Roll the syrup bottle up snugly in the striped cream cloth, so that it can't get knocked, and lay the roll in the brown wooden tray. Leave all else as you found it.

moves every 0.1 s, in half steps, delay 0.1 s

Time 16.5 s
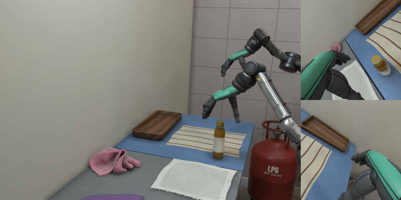C515 R606569646501600500411501547096t515488623i521606624m504606625r487607622l472604602e688558683 L568590541500600500589500454096t515512623i521394624m504394625r487393622l472396602e627596477

hold
B503500501
B509500504
L498500501 B518499509
B526499513
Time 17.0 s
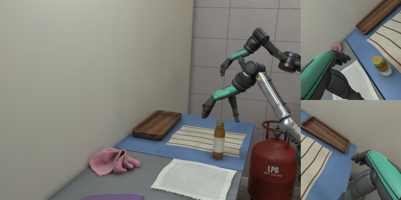C515 R604569646500600500411500546096t515488623i521606624m504606625r487607622l472604602e686558684 L567589541499600500589501454096t515512623i521394624m504394625r487393622l472396602e626596477

B532499515
B535499516
B535499517
B532499516
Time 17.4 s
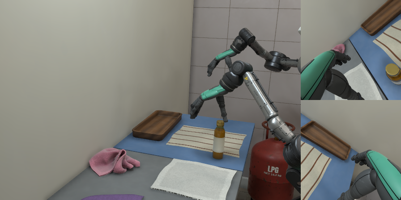C515 R588570648501600500409501542096t515488623i521606624m504606625r487607622l472604602e670558689 L555590542500600500591500458096t515512623i521394624m504394625r487393622l472396602e619596480

B527499514
B521499510
B512499506
hold
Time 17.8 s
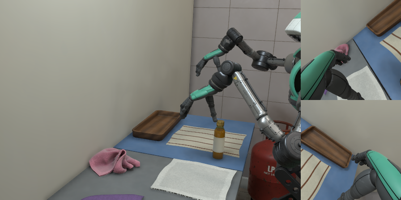C515 R575570649501600500408501538096t515488623i521606624m504606625r487607622l472604602e654558693 L546590542500600500592500462096t515512623i521394624m504394625r487393622l472396602e612596483

hold
hold
R502498499
hold
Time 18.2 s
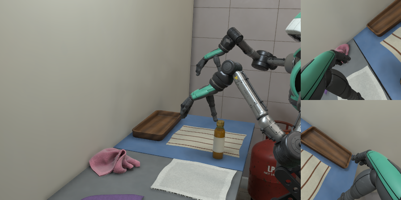C515 R576569649500600500408500538096t515488623i521606624m504606625r487607622l472604602e653558694 L547590541500600500593500462096t515512623i521394624m504394625r487393622l472396602e612596483

hold
hold
hold
hold
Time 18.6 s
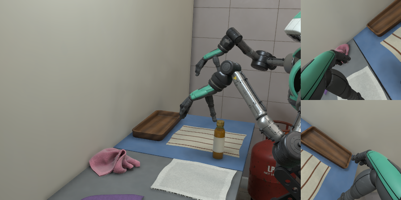C515 R575570649501600500408501538096t515488623i521606624m504606625r487607622l472604602e653558694 L547590542500600500592500462096t515512623i521394624m504394625r487393622l472396602e611596483

R501500497
R500504496496498500500
R503508487488496499500
R506510481481496498500
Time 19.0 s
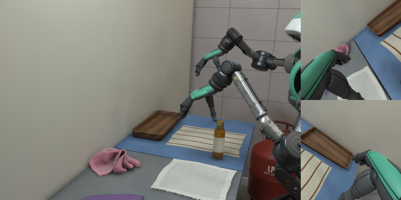C515 R575570648501600498407502537096t515488623i521606624m504606625r487607622l472604602e653558694 L547590541500600500593500462096t515512623i521394624m504394625r487393622l472396602e612596483

R507512474476496496500e512510505
R511514468469494495500e514510506
R514514460462494496500e520516508
R517510454457494494500e520522508
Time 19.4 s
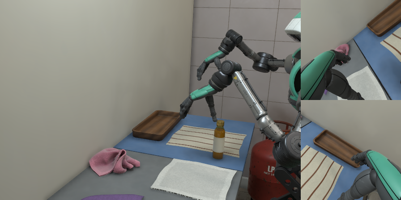C515 R577573642504598479406511533096t515488623i521606624m504606625r487607622l472604602e656561695 L547590541500600500592500462096t515512623i521394624m504394625r487393622l472396602e612596483

R519502448450494493500e524522508
R524496444442496491500e529526510
R528484444435498490500e534524510
R529472446429502488500e537526511
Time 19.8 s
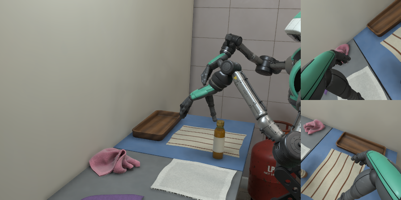C515 R582572629510582444406526522096t515488623i521606624m504606625r487607622l472604602e660565696 L547590541500600500593500462096t515512623i521394624m504394625r487393622l472396602e612596483

R529458450425504483500e538524510
R528444457420506482500e542524508
R525428470414512480500e546524508
R520414486409516474500e548524507
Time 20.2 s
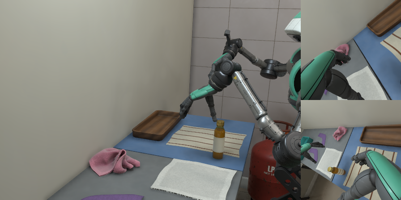C515 R588561617514539409411544506096t515488623i521606624m504606625r487607622l472604602e668570698 L547590541500600500593500462096t515512623i521394624m504394625r487393622l472396602e612596483

R513404503404518469500e550520507
R501398524400522465500e552516506
R490402547394526456500e554514505
R476414570390530449500e555512504
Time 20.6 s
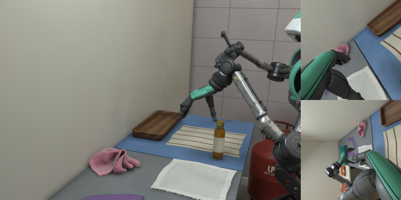C515 R589538619500469405422560481096t515488623i521606624m504606625r487607622l472604602e679574700 L547590541500600500592500462096t515512623i521394624m504394625r487393622l472396602e612596483

R464436589389532441500e552508501
R456466600389532437500e547504501
R454502605389532434500e543502501
R456538606393532432500
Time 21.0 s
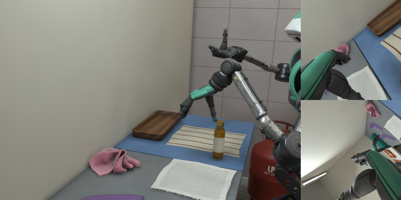C515 R580525640457420458441560446096t515488623i521606624m504606625r487607622l472604602e689575700 L547590541500600500592500462096t515512623i521394624m504394625r487393622l472396602e612596483

R463572601396532429500
R475602595398534428500
R491632587401538426500
R512656574406542422500e530496497
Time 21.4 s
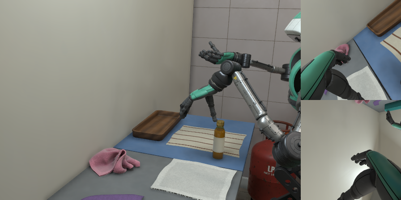C515 R571543663419449528450536421096t515488623i521606624m504606625r487607622l472604602e697575700 L547590542500600500592500462096t515512623i521394624m504394625r487393622l472396602e611597483

R531666558412542421500e525498497
R547666537423538424500e521502497
R560652517434532430500e518506496
R566630503445524433500e515508495
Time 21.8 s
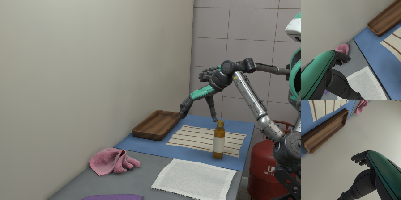C515 R578580675424524560442516420096t515488623i521606624m504606625r487607622l472604602e703575699 L547590541500600500592500462096t515512623i521394624m504394625r487393622l472396602e612596483

R567608491449516438500e510510493
R566590481455510444500e508512494
R566572472457506450500e508512494
R564558466459502453500e508512494
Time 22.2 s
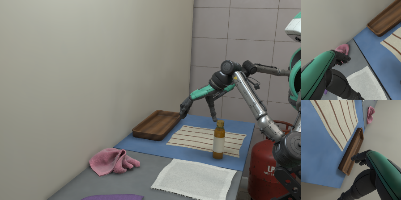C515 R593604672451571550440514421096t515488623i521606624m504606625r487607622l472604602e706577698 L547590541500600500592500462096t515512623i521394624m504394625r487393622l472396602e611596483

R562544463462500459500e507512492
R559532462464498462500e510512493
R556522464468496467500e508510494
R548514467470494470500e506508495
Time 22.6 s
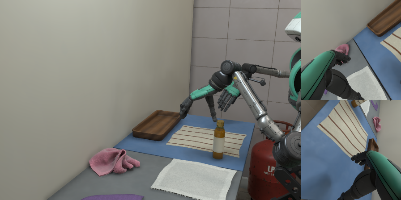C515 R607614664475593527444509417096t515488623i521606624m504606625r487607622l472604602e708579697 L547590541500600500593500462096t515512623i521394624m504394625r487393622l472396602e611596483

R545508469472494474500e506508495
R540502473476494478500e507506496
R533500477480496483500e507506496
R527498482484496486500
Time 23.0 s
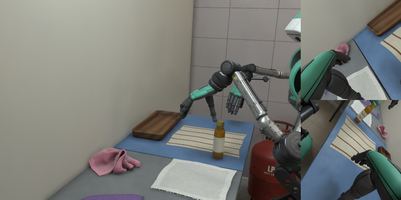C515 R617616657491599508449502414096t515488623i521606624m504606625r487607622l472604602e710580696 L547590542500600500592500462096t515512623i521394624m504394625r487393622l472396602e612596483

R522496485486496489500
R515496490489496492500
R510498493495498494500
hold
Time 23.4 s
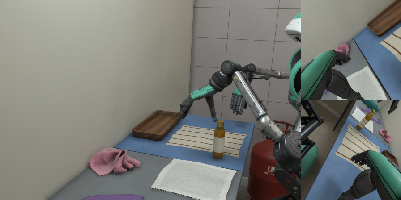C515 R621615653498600498452498412096t515488623i521606624m504606625r487607622l472604602e711581695 L547590541500600500592500462096t515512623i521394624m504394625r487393622l472396602e612596483

hold
hold
L504504498505500497500t500496501i500504501m500504500r500505500l500503502
L506510499513500494500t500494502i500503501m500502500
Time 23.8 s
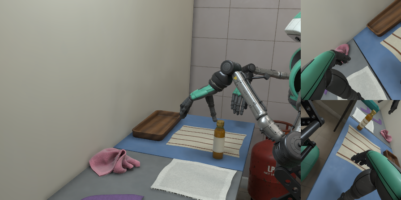C515 R621615653499600498452498412096t515488623i521606624m504606625r487607622l472604602e711581695 L547590541500600500592500462096t515512623i521394624m504394625r487393622l472396602e612596483

L510518497522500491500t500480504i500510503m500506501
R500498500 L513522494528500489500t500497501i500502501m500501500
L514526493531500487500t500503499m500502500
L515526495533500486500i500497499
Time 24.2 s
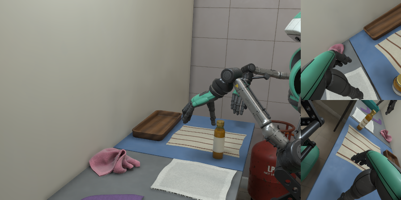C515 R621615653499600498452498413096t515488623i521606624m504606625r487607622l472604602e711581695 L549594541507598517592500462086t515501626i521401626m504398626r488398622l472399604e617602485

L515528495533500486500
L515528495533500486500
L518528496533500486500
L516528497535500485500
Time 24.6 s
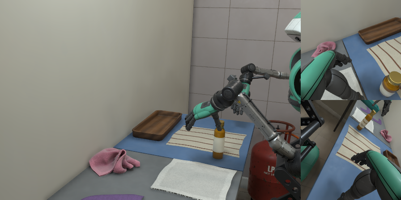C515 R621615653499600498452498413096t515488623i521606624m504606625r487607622l472604602e711581695 L553599541517590541592500462093t515508624i521401626m504399625r487398622l472399604e627611491

L516528497535500485500
L516530497533500486500
L516530497533500486500
L517530498533500486500
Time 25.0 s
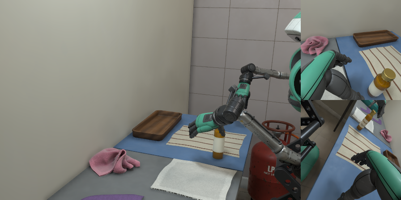C515 R621615653499600498452498413096t515488623i521606624m504606625r487607622l472604602e711581695 L557605542526574562592500462093t515508624i521402626m504399625r487398622l472399604e635617497

L517530498533500486500
L517530498533500486500
L516530497533500486500
L517530498533500486500
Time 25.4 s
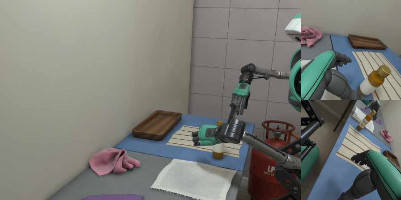C515 R621615653499600498452498413096t515488623i521606624m504606625r487607622l472604602e711581695 L561611542532554578592500462093t515508624i521402626m504399625r487398622l472399604e643621503

L515530499533500486500e526508521
L515528499530500488500e527502505
L511522499524500490500e522498494
L509514500517500494500e514496493
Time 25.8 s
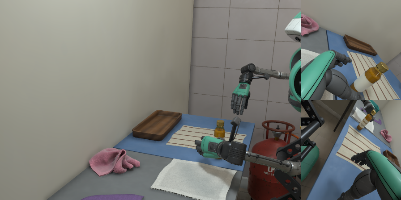C515 R621615653499600498452498413096t515488623i521606624m504606625r487607622l472604602e711581695 L564616542536532588592500462093t515508624i521402626m504399625r487398622l472399604e648622507

L504508500e506498495
L502502499502500499500
hold
hold
L505500515t500496500m500502500r500503500l500502501e509496491
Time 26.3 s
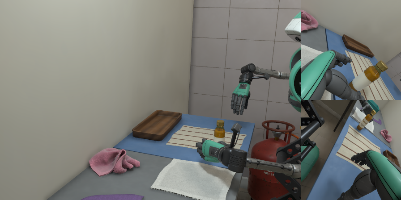C515 R621615653499600498452498413096t515488623i521606624m504606625r487607622l472604602e711581695 L565617542537526589592500462093t515508624i521402626m504399625r487398622l472399604e650622506

L511502532t500494500i500499499m500505500r500505500l500504502e520494486
L516504541i500499499r500505500e523496493
L516506541500500500500t500495500i500499499m500505500r500505500e523496493
L515508539t500494500i500497498m500505500r500505500l500502501e522494489
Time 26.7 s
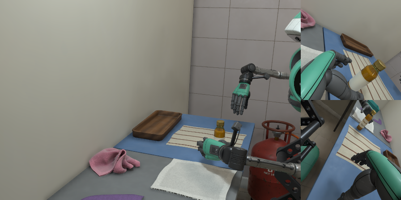C515 R621615653499600498452498412096t515488623i521606624m504606625r487607622l472604602e711581695 L567618547537526589592500461084t515502624i521404627m504403625r488403622l472402606e654621505

L515508535t500494500i500496498m500505500r500505500e520496495
L514508533t500495500i500491498m500505500r500505500l501502501e517498503
L513508531t500495500m500505500r500505500l501504502e515496495
L512506530t500495500m500505500r500505500e513492485
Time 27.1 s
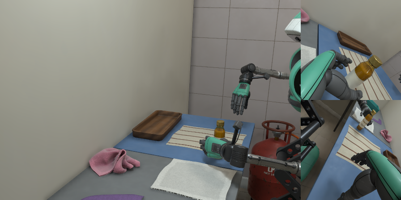C515 R621615653499600498452498413096t515488623i521606624m504606625r487607622l472604602e711581695 L570620555537526589592500461075t515496624i521404627m504408625r488408621l472404607e658620504

L511506526t500495500m500505500r500505500l500504502e511494490
L507504514t500495500m500505500r500505500l500503501
Lt500496500m500505500r500505500l500505501
Lt500496500m500505500r500505500l500505501
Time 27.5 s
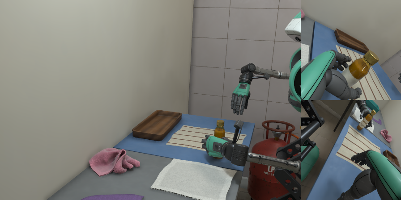C515 R621615653499600498452498412096t515488623i521606624m504606625r487607622l472604602e711581695 L572621560537526589592500461069t515490624i521398626m504415625r488415621l473409609e660619502

Lt500497500m500505500r500505500l499502500
Lt500497500m500505500r500505500l499499499
Lt500497500m500505500r500505500l499497498
Lt500497500m500505500r500505500l499497498
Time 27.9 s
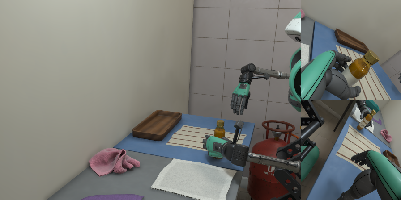C515 R621615653499600498452498413096t515488623i521606624m504606625r487607622l472604602e711581695 L572621560537526589592500461062t515486624i521398625m504421625r488421622l473417611e660619502

Lt500497500m500505500r500505500l499497498
Lt500497500m500500499r500499500l499492498
Lt500497500r500498500
Lt500497500m500498500
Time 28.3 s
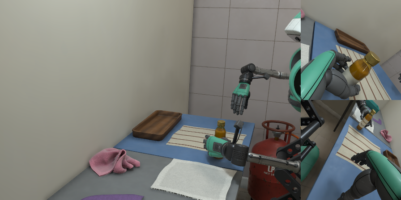C515 R621615653499600498452498413096t515488623i521606624m504606625r487607622l472604602e711581695 L572621560537526589592500461056t515483624i521398625m504425625r488425622l473417611e660619502

Lt500497500
Lt500497500
Lt500501500
Lt500495499i500502500m500502499r500492500
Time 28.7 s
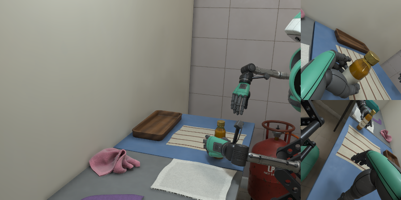C515 R621615653499600498452498412096t515488623i521606624m504606625r487607622l472604602e711581695 L572621560537526589592500461055t515480624i521398625m504423625r488423622l472410609e660619502

Lt501486497i500507502m500505499
Lt502475493i500512502m500507498l500501500
Lt502476493i500510502m500508498
Lt501480494i500508501m500512497r500504500l500501500
